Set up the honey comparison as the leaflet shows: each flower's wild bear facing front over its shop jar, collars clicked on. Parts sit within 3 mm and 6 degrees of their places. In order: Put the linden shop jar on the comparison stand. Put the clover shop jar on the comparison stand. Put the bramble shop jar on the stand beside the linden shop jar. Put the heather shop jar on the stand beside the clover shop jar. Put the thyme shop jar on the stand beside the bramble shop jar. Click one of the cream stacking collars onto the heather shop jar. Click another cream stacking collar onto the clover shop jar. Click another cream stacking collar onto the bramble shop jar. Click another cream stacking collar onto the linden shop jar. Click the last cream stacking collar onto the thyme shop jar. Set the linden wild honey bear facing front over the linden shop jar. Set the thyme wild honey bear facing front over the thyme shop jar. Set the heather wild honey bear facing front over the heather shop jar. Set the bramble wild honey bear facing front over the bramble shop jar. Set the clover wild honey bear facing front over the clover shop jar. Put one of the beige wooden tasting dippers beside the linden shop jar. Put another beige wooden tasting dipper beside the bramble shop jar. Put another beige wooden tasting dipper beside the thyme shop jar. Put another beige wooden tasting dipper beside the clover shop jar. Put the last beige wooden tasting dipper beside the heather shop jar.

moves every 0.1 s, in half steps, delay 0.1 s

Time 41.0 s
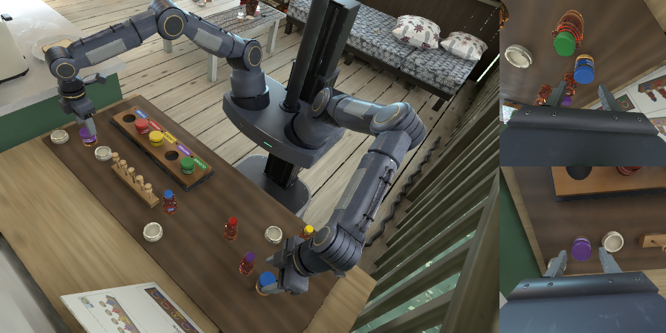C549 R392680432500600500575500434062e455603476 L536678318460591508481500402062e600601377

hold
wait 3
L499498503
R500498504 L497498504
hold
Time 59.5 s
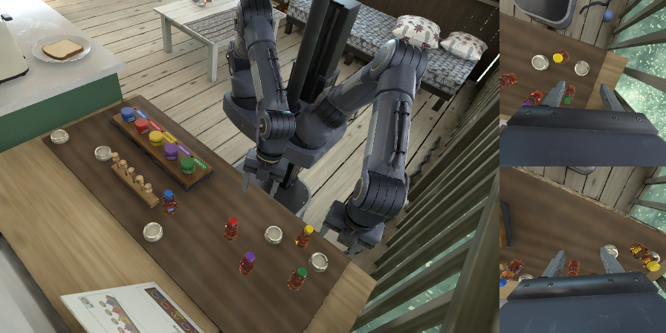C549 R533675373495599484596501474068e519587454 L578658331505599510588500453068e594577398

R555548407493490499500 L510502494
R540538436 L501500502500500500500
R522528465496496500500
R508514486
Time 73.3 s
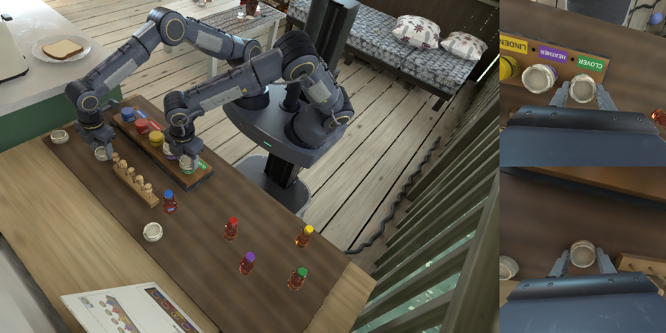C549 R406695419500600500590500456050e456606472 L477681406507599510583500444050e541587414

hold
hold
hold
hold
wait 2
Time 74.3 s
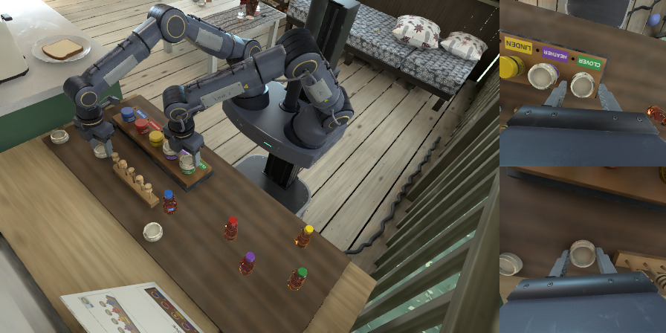C549 R406692419500600500590500456050e456604473 L477677405507599510583500444062e543585414

R557408557 L485452444491504505500
R574424571 L474480414489506509500
R580460577 L471500395485506511500
R580484577 L468502387484506512500
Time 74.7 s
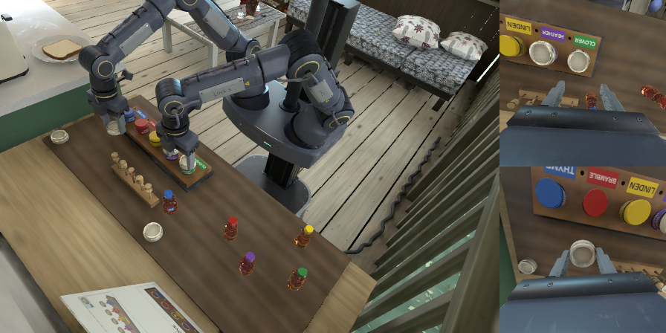C549 R418674431499600499590500456050e465586485 L473668392503600504581500441069e544585413

R571500568 L467506388484508512500
R557506555 L465516389485508513500
R536514535 L464540387483508514500
R517518513 L468564390485506513500
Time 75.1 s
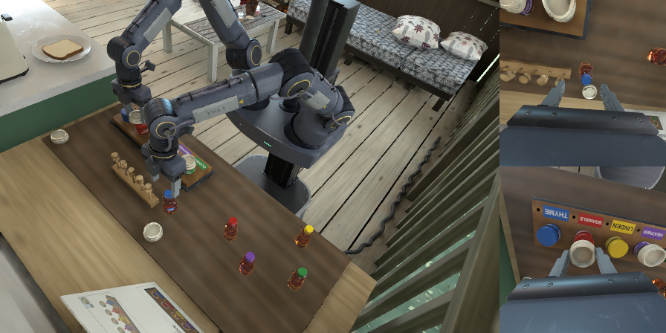C549 R432674444500600500590500456050e472575497 L465670369494600493578500437069e539594407

R504516503 L472580406485506511500
L479582427489504509500
L487558461492504507500
L497532486
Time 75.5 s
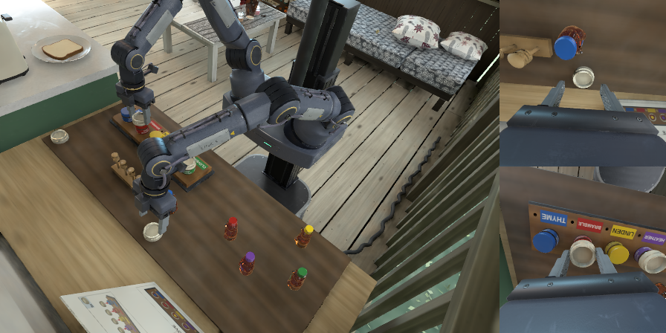C549 R432677445500600500590500456050e472575498 L460684352488598485576499435069e534608399

hold
hold
L501500502
hold
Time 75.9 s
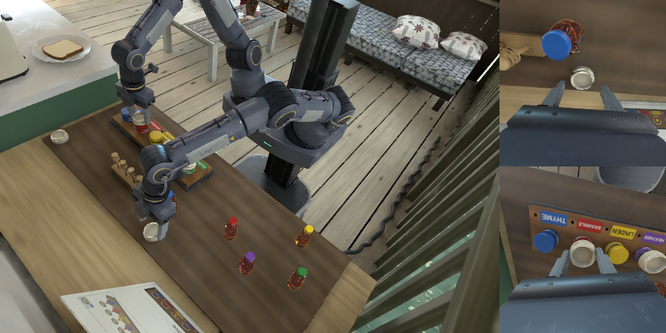C549 R432677445500600500590500456050e472575498 L460688350487598484575499434069e533611398

hold
L503498501
R503500501 L503504501
R503504501 L500516500
R501512502 L498526501
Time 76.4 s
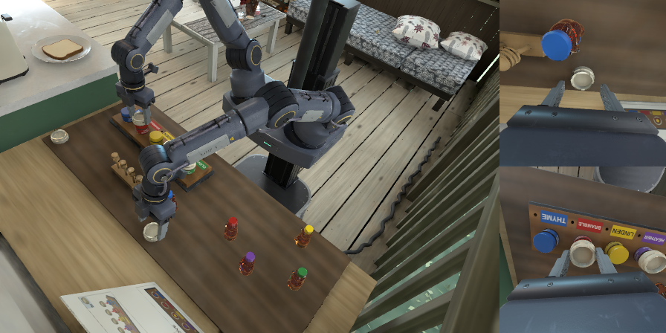C549 R432677445500600500590500456050e472575498 L460689350486598484575500434069e533611398

R501520502 L501528502
R503524501 L501520502
R504524503 L503510501
R504524503 L503504501500500500470
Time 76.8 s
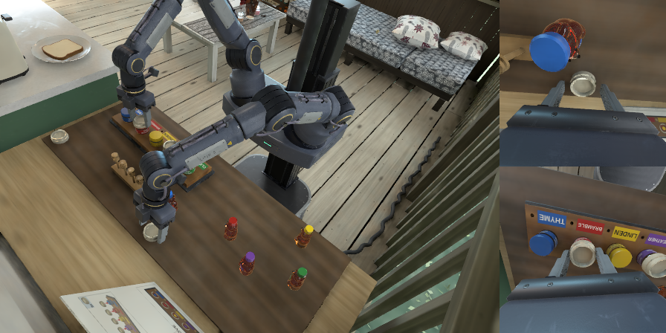C549 R432680445500600500590500456050e471576496 L459694351487598484575499434069e532613398

R504530503
R504532503
R505528504
R505518504
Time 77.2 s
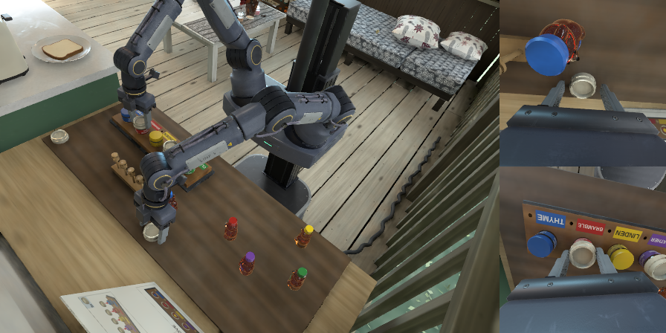C549 R432682445499600500590501456051e471577496 L459695351487598484575499434068e532614398

R504504502
R504494503502500499511
R504490503
hold
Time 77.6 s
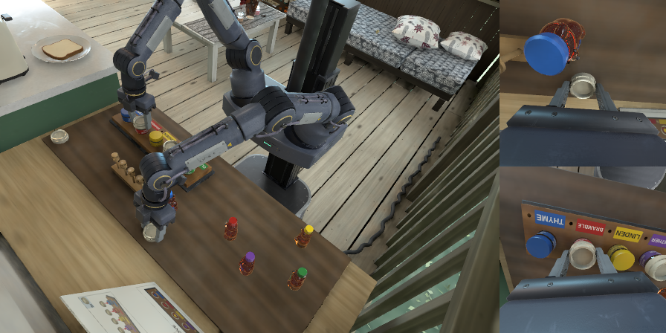C549 R432682445500600500590500456051e471577496 L459695351487598484575499434051e532614398

R501492502
hold
hold
hold
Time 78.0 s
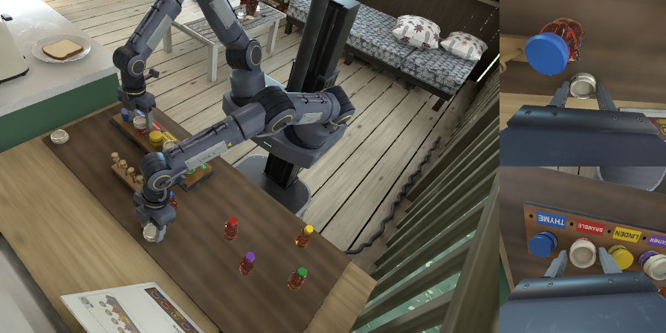C549 R432681445500600500590500456062e471576496 L459695351487598484575499434051e532614398

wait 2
R503480501 L501480502
R502462499 L501458506
R496452497498500501500 L499426526
R485456497498504501507 L496408550
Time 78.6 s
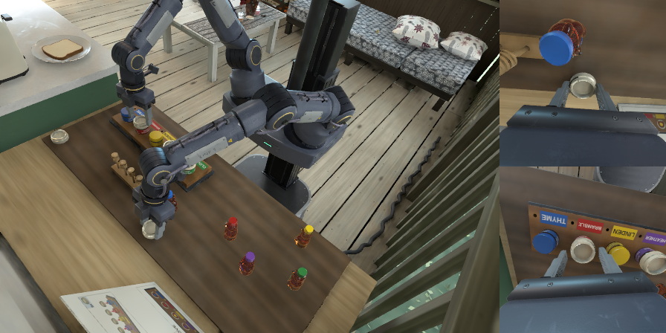C549 R432676445500600500590500456062e472575497 L459689351487598484575499434051e532612398

R455472493495512503500 L489396578
R420488485491518505500 L486400597
R397500480488522507500 L484424610
R387500479487526510500 L485454612
